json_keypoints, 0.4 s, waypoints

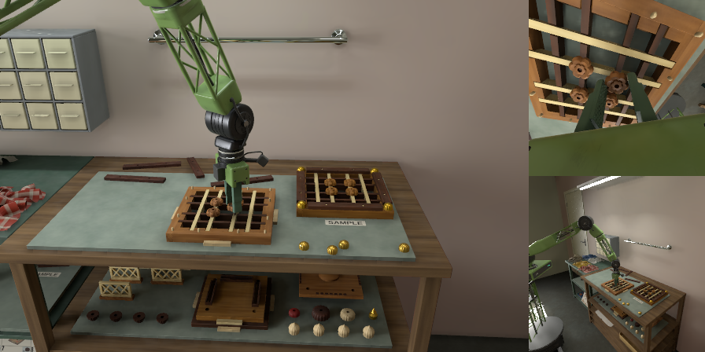R 930 56 56, 0 0 -100, -32 -95 0, 35. Base. Camera 274 -727 625, 63 65 -42, 71 -70 -1
{"arm": {"points": [929.6, 56.2, 176.4, 938.8, 81.8, 56.3, 921.4, 29.9, 56.4]}, "base": [0.0, 0.0, 0.000]}

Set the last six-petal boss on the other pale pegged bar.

{"arm": {"points": [930.3, 55.3, 162.3, 934.1, 65.1, 42.3, 927.5, 45.0, 42.3]}}
